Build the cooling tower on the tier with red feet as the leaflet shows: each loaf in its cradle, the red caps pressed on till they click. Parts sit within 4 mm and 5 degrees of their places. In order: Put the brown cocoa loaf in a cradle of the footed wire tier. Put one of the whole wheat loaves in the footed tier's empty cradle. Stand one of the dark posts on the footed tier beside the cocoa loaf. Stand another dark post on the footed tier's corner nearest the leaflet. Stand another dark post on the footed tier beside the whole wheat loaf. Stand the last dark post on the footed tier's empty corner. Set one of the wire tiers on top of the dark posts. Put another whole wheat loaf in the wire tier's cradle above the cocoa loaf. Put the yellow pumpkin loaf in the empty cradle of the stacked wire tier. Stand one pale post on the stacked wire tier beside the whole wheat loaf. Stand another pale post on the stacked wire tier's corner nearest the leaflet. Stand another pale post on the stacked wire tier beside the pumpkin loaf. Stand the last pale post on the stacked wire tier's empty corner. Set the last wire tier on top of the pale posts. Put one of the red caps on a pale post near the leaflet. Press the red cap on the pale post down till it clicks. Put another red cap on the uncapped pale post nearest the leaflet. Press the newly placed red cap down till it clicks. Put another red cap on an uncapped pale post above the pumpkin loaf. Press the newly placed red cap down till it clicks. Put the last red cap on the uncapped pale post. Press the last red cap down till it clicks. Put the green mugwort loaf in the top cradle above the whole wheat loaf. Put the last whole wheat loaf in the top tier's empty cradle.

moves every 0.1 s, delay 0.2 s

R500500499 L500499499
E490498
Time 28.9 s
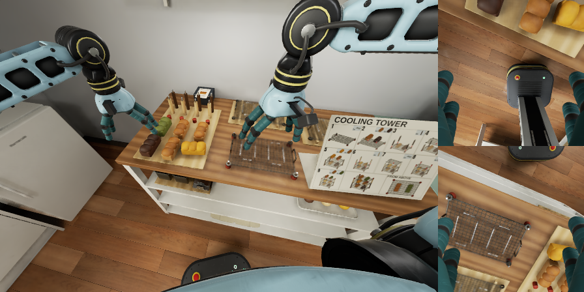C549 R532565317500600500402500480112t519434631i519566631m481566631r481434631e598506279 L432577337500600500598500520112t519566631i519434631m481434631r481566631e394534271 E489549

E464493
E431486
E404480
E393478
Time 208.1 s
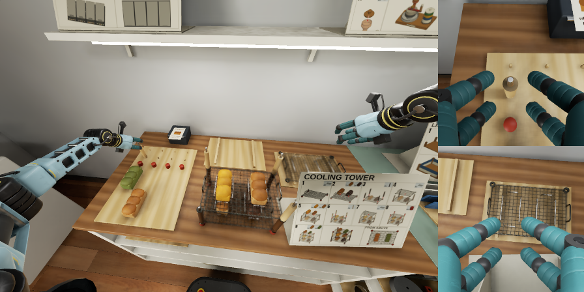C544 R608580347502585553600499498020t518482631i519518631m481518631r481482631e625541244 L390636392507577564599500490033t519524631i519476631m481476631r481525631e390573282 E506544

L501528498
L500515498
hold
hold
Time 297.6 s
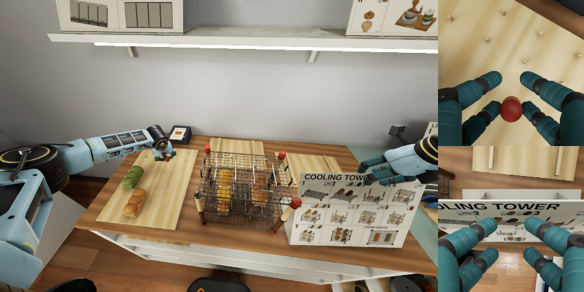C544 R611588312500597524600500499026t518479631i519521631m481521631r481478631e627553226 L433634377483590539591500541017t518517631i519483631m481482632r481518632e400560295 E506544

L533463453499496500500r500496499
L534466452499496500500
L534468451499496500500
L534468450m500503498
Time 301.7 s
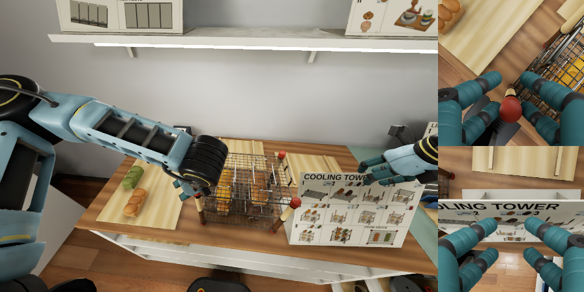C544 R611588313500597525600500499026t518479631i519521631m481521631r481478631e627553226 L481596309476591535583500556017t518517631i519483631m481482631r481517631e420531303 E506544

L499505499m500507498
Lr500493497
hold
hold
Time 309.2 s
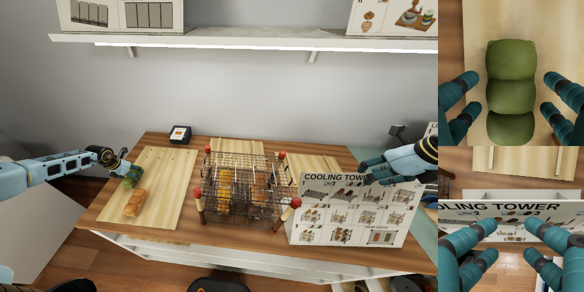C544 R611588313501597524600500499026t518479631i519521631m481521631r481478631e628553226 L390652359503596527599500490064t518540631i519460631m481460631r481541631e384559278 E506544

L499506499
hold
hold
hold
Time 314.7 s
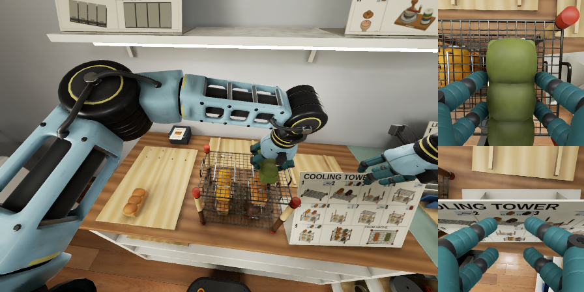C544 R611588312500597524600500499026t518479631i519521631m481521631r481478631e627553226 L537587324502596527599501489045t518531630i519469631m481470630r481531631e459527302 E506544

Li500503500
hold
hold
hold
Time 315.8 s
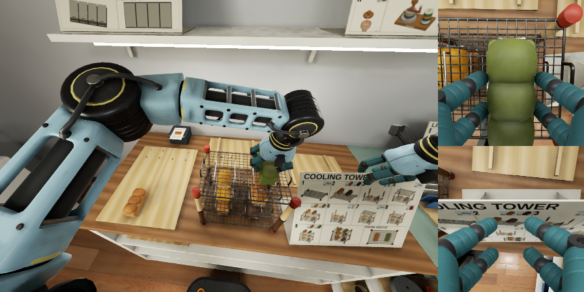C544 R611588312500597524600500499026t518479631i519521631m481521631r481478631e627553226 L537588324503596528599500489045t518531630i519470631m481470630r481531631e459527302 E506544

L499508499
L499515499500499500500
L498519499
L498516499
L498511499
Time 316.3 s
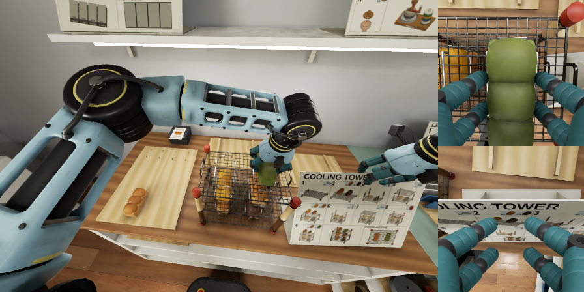C544 R611588313500597525600500499026t518479631i519521631m481521631r481478631e627553226 L537591324503596527599500489045t518531630i519470631m481470630r481531631e459529303 E506544

L499506499
hold
hold
hold
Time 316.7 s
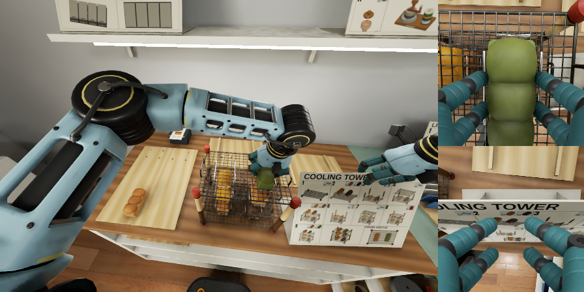C544 R611588312500597524600500499026t518479631i519521631m481521631r481478631e627553226 L537595324502596527599500490045t518531630i519470631m481470630r481531631e460530303 E506544

L498500499t500499500i500502500m500502500r500498500
Li500501500m500501500r500499500
Lt500501500i500499500m500499500r500501500
Lt500503500i500497500m500497500r500503500
Lt500506500i500495500m500495500r500505500
L499497498t500508500i500491500m500491500r500509500
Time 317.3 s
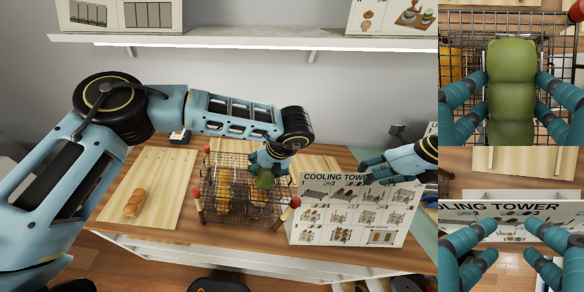C544 R611588312500597524600500499026t518479631i519521631m481521631r481478631e627553226 L537596324502596527599500490047t518532631i519469631m481469631r481532631e460530303 E506544

L499486499r500507500
L497472499
L487457499
L474453499
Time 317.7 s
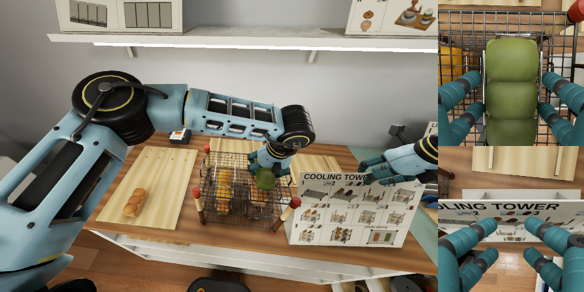C544 R611588312500597524600500499026t518479631i519521631m481521631r481478631e627553226 L537593324502596527599500490062t518540631i519461631m481461631r481539631e459528303 E506544

L457466499499500500500
L443485499498500500500
L434502500497500501500
L431511500497500501500e437503499
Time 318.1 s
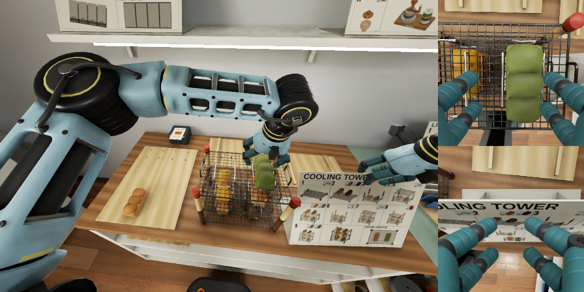C544 R611588313500597525600500499026t518479631i519521631m481521631r481478631e626553227 L527580324503596527599500490064t518540631i519460631m481460631r481540631e446523303 E506544

L430515500497500501500e437506495
L431516499497500501500
L431516498
L431516498497500501500
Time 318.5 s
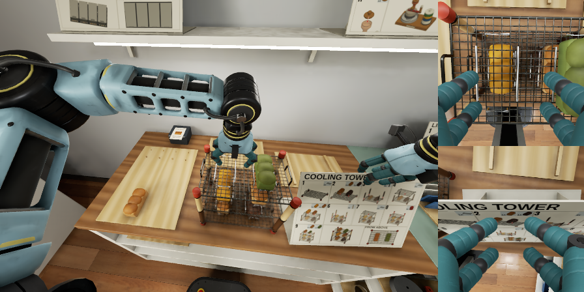C544 R611588312500597525600500499026t518479631i519521631m481521631r481478631e627553226 L505583324504597525599499489064t518540631i519460631m481460631r481540631e424524301 E506544

L430516499
L430517499497500501500
L430517499497500502500e448520466
L431517499497500502500
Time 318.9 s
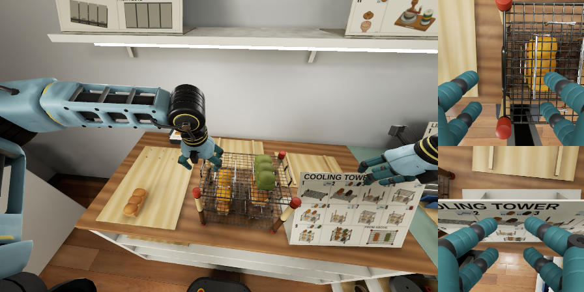C544 R611588313500597525600500499026t518479631i519521631m481521631r481478631e627553226 L481589324504597523599499489064t518540631i519460631m481460631r481540631e402531293 E506544

L431516499497500501500
L431516499497500501500
L431516499
L431516499498500501500
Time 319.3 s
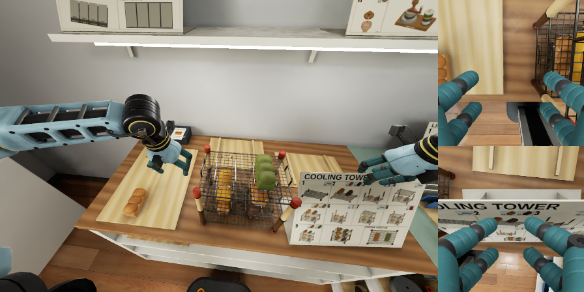C544 R611588313500597525600500499026t518479631i519521631m481521631r481478631e627553226 L458594325503598520599499489064t518540631i519460631m481460631r481540631e385540279 E506544

L431517499498500501500
L432518499497500502500
L433521499497500502500
L436527499497500502500
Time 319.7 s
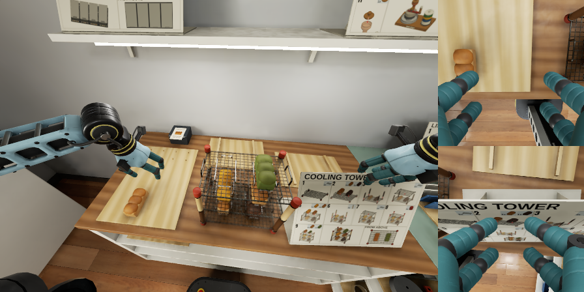C544 R611588313500597525600500499026t518479631i519521631m481521631r481478631e627553227 L434599325504598517599498488064t518540631i519460631m481460631r481540631e376550261 E506544

L444537499498500501500
L454548499
L469558499
L481564498
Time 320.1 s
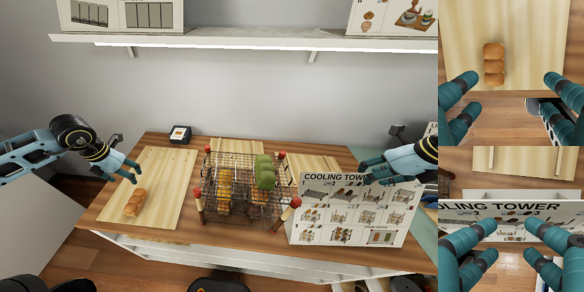C544 R611588313500597525600500499026t518479631i519521631m481521631r481478631e628553227 L414610325503599514599499488064t518540631i519460631m481460631r481540631e373555251 E506544

L491564498
L496559498
L499548498
L500537497
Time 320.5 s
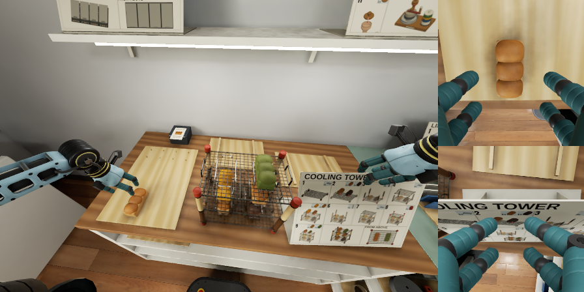C544 R611588313501597525600500499026t518479631i519521631m481521631r481478631e628553227 L407631326503599513599499488064t518540631i519460631m481460631r481540631e374556253 E506544

L500525498
L500515498
L500507499
hold
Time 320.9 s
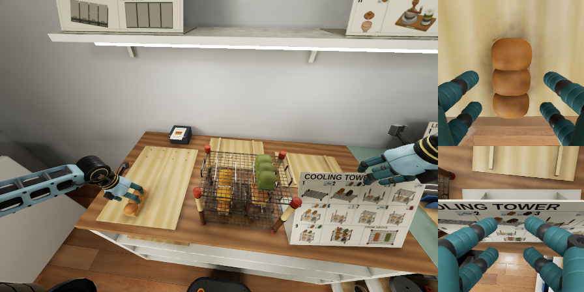C544 R611588313501597524600500499026t518479631i519521631m481521631r481478631e628553227 L407644325502599514599499488064t518540631i519460631m481460631r481540631e374556256 E506544

hold
hold
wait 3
L501500499
hold
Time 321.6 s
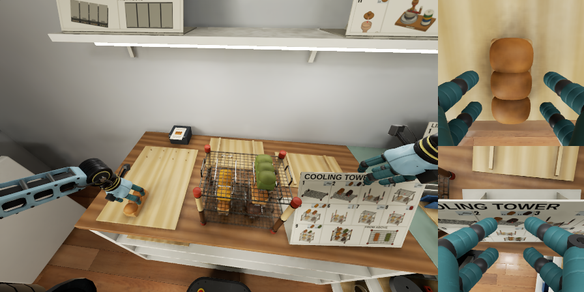C544 R611588313501597524600500499026t518479631i519521631m481521631r481478631e627553227 L407645325502599514599499488064t518540631i519460631m481460631r481540631e374556256 E506544

hold
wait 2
L500502499
L500504499
L500506499
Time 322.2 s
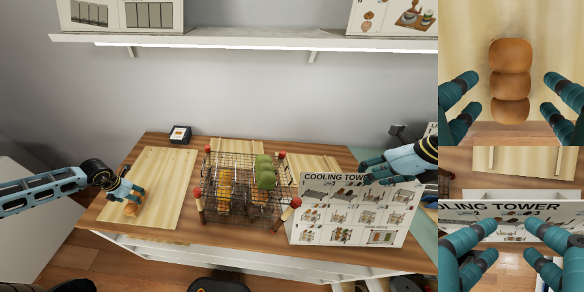C544 R611588313501597524600500499026t518479631i519521631m481521631r481478631e627553227 L407645325502599514599499488064t518540631i519460631m481460631r481540631e374556257 E506544

L500507499
L500507499
L500507499
L500506499
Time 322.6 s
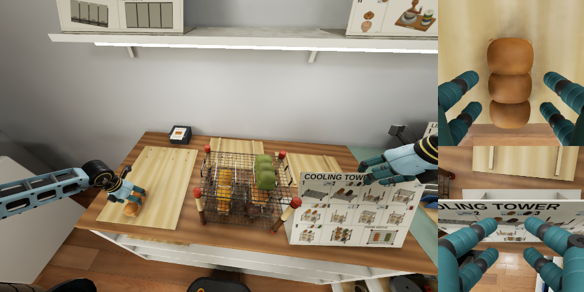C544 R611588313501597524600500499026t518479631i519521631m481521631r481478631e627553227 L407648325502599514599499488064t518540631i519460631m481460631r481540631e375556258 E506544

L500506499
L500506500
L500507500
L500507500
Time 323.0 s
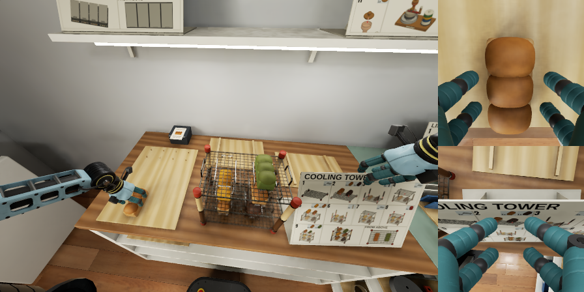C544 R611588313501597525600500499026t518479631i519521631m481521631r481478631e627553227 L408650325502599514599499488064t518540631i519460631m481460631r481540631e375557259 E506544

L500506499
L500506499
L500506499
L500507499
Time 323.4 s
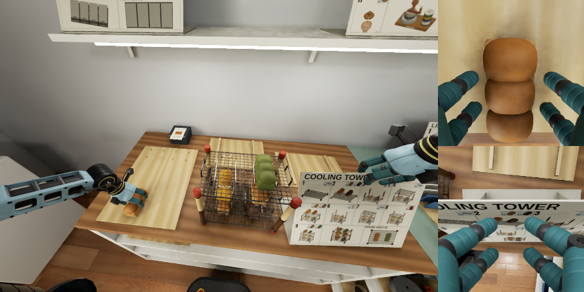C544 R611588313501597524600500499026t518479631i519521631m481521631r481478631e627553227 L408652325502599514599499488064t518540631i519460631m481460631r481540631e375557261 E506544

L500507499
L499506499
L500504499
hold
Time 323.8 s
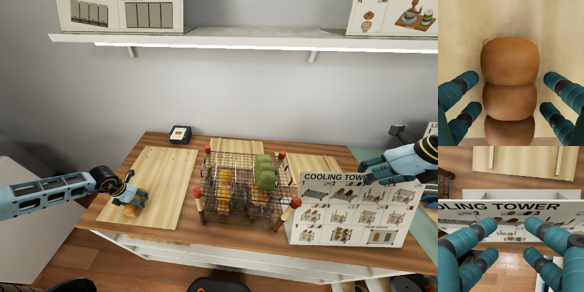C544 R611588313501597524600500499026t518479631i519521631m481521631r481478631e627553227 L408655326502599514599499488064t518540631i519460631m481460631r481540631e376557262 E506544

hold
hold
Lt500494500i500505500m500506500r500495500
hold
Lt500494500i500505500r500495500
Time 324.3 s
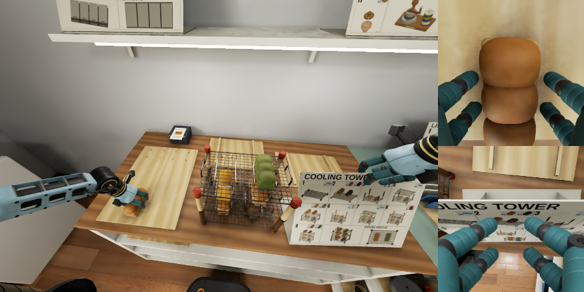C544 R611588313501597524600500499026t518479631i519521631m481521631r481478631e627553227 L408655326502599514599499488062t518539631i519461631m481461631r481539631e376557262 E506544

Lt500495500i500505500m500505500r500495500
Lt500495500i500505500m500505500r500495500
Lt500500501i500505500m500500501r500495500
Li500499500m500499500r500499500
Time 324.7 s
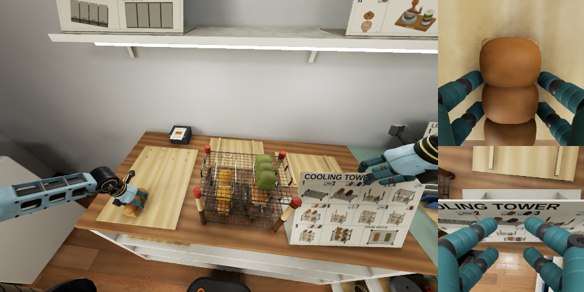C544 R611588313501597524600500499026t518479631i519521631m481521631r481478631e628553227 L408655326502599514599499488051t518533631i519466631m481466631r481533631e376557262 E506544

Lt500497500i500505500m500506500r500496500
L500497500t500495499i500506499m500507499r500495499
L500486500i500507499r500494499
L500472500
L503455500
L507444501
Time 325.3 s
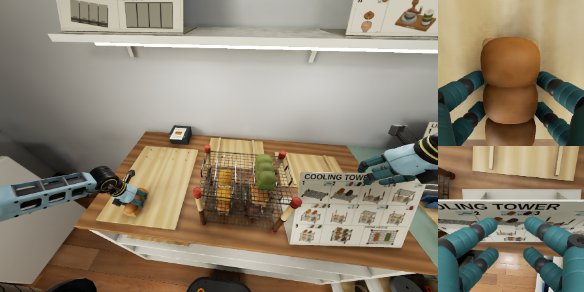C544 R611588313501597524600500499026t518479631i519521631m481521631r481478631e628553226 L408653326502599514599499488048t518531631i519467631m481468631r481532631e375557260 E506544

L515439503
L524440505
L535447508
L543453510
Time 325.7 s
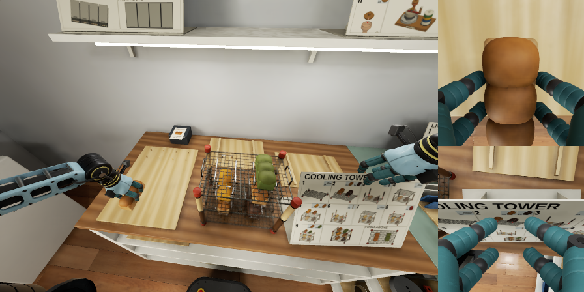C544 R611588313501597525600500499026t518479631i519521631m481521631r481478631e628553227 L411634327502599515599499488046t518531631i519468631m481468631r481531630e374555255 E506544

L550459511
Re500500501 L553462510i500503500e514484540
L555463508
L555463507
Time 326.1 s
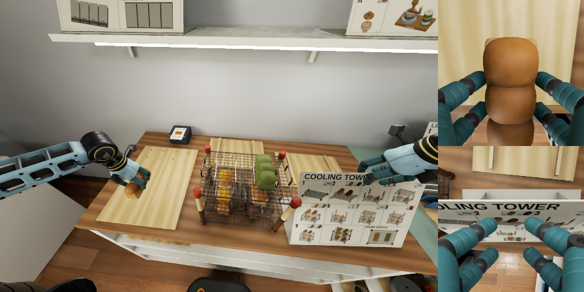C544 R611588313501597524600500499026t518479631i519521631m481521631r481478631e628553227 L426618330502599514599500488045t518530631i519469631m481469631r481530630e377552265 E506544

L555464505
L555465504500500500500r500497500
L555465502
L556465500
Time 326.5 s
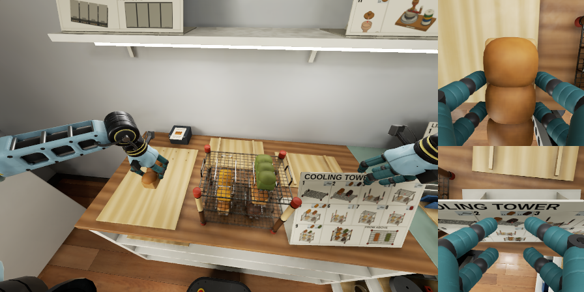C544 R611588313501597524600500499026t518479631i519521631m481521631r481478631e627553226 L445606333502599514599500488045t518530631i519469631m481469631r481530630e385545280 E506544

L556465499e537477533
L556465497500500499500e540476530
L555465496
L555465494
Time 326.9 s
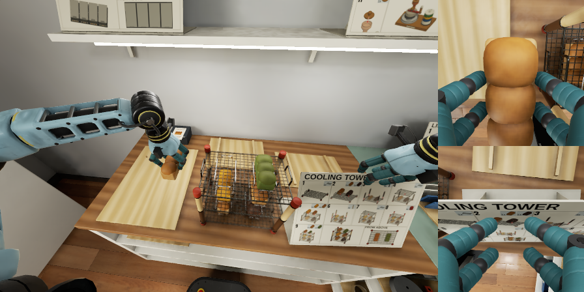C544 R611588312501597524600500499026t518479631i519521631m481521631r481478631e627553226 L464594333501599514599501489045t518530631i519469631m481469631r481530631e397537292 E506544

L555466493i500503499
L555467491
L556471489
L555480488
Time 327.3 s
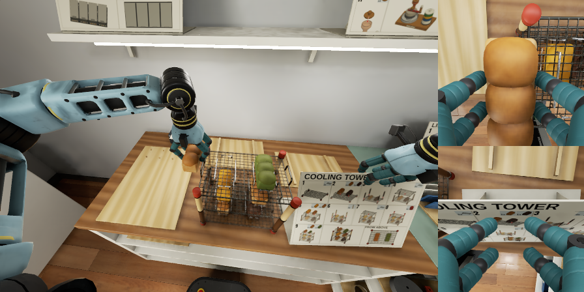C544 R611588312501597524600500499026t518479631i519521631m481521631r481478631e627553226 L484582332501599514599501489045t518530631i519469631m481469631r481530631e413530300 E506544

L545502489e540493510
L532522492
L516533495
L505532498
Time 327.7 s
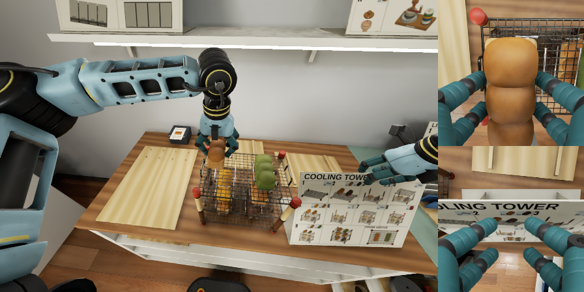C544 R611588312500597524600500499026t518479631i519521631m481521631r481478631e627553226 L502578328501599514599501489045t518530631i519469631m481469631r481530631e427527304 E506544

L500523499
L498514499
L499506498
L499502498
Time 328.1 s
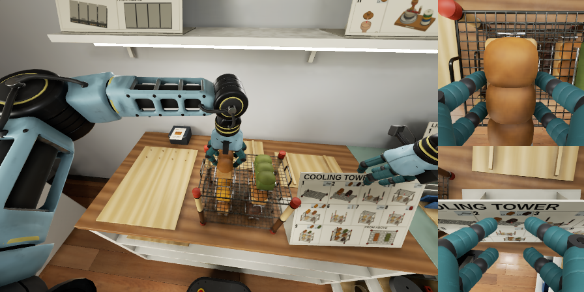C544 R611588312501597524600500499026t518479631i519521631m481521631r481478631e627553226 L505588328501599514599500489045t518530631i519469631m481469631r481530631e429530305 E506544

hold
hold
hold
hold
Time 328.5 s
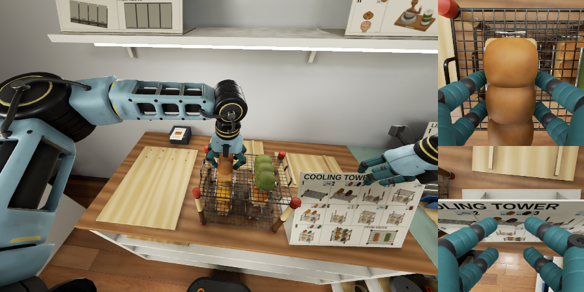C544 R611588312500597525600500499026t518479631i519521631m481521631r481478631e627553226 L505589328502599514599500489045t518530631i519469631m481469631r481530631e429531305 E506544

hold
L498499499
L497499499r500496499
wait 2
Lr500497500
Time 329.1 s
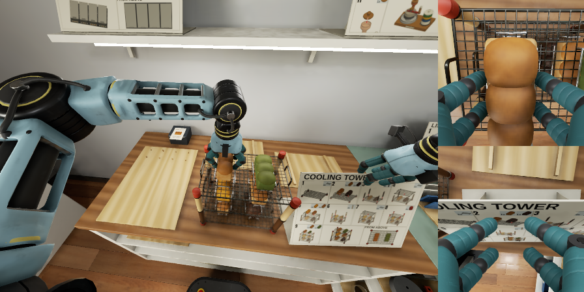C544 R611588312500597524600500499026t518479631i519521631m481521631r481478631e627553226 L505589328502599514599500489045t518530631i519469631m481469631r481530631e428531305 E506544

hold
L499501499
L499508498
L500516498
L500519498t500499500
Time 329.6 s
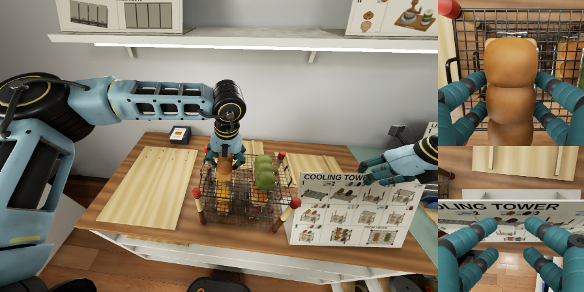C544 R611588312500597524600500499026t518479631i519521631m481521631r481478631e627553226 L505589328502599514599500489045t518530631i519469631m481469631r481530631e429531305 E506544

L499517498
L498511498
L498506499
L499502499
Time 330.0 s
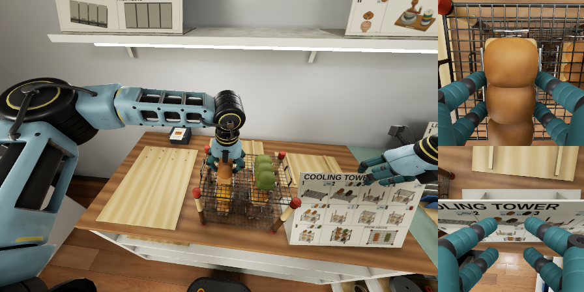C544 R611588312500597524600500499026t518479631i519521631m481521631r481478631e627553226 L505596327501599514599500489045t518530631i519469631m481469631r481530631e429534306 E506544

hold
hold
L499500499500499500500
hold
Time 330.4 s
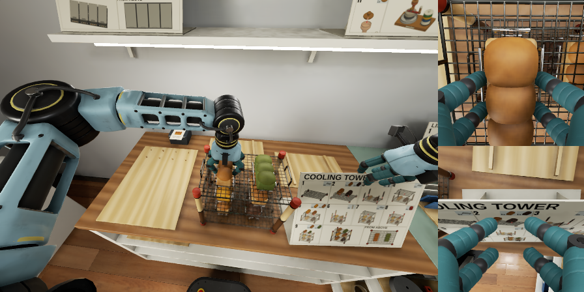C544 R611588312500597525600500499026t518479631i519521631m481521631r481478631e627553226 L505597327502599514599500489045t518530631i519469631m481469631r481530631e429534306 E506544

hold
Li500502500m500502500
L498501499t500499500i500501500m500501500r500499500
Lt500501500i500499500m500499500r500501500
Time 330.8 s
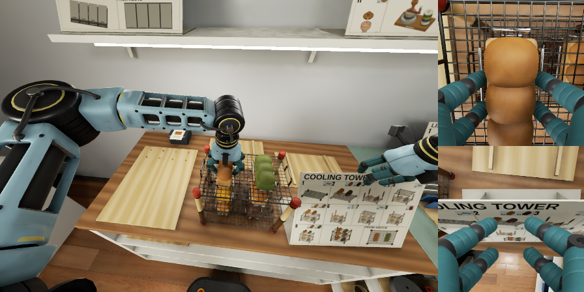C544 R611588312500597525600500499026t518479631i519521631m481521631r481478631e627553226 L505597327501599514599500489045t518530631i519469631m481469631r481530631e429534306 E506544

Lt500504500i500497500m500497500r500504500
Lt500506500i500495500m500495500r500505500
L499498499t500509500i500491500m500491500r500511500
L499487499i500493500m500493500
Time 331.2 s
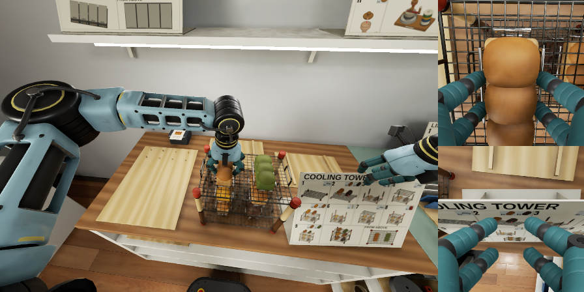C544 R611588313500597525600500499026t518479631i519521631m481521631r481478631e627553226 L505597328501599514599500489051t518534631i519467631m481467631r481533631e429534306 E506544

L497474498t500504500r500505500
L488462498
L476459497
L460466496
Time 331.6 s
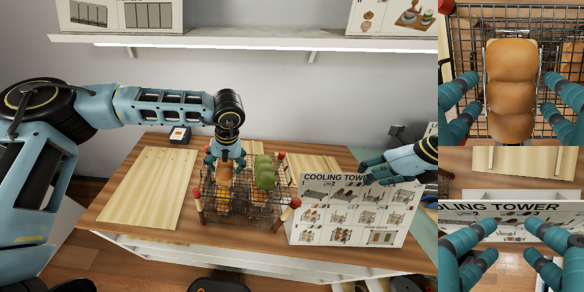C544 R611588312500597524600500499026t518479631i519521631m481521631r481478631e627553226 L504590327501599514599500489064t518540631i519460631m481460631r481540631e427532305 E506544

L447478495e455494482
L440487494
L438490492
L442491490
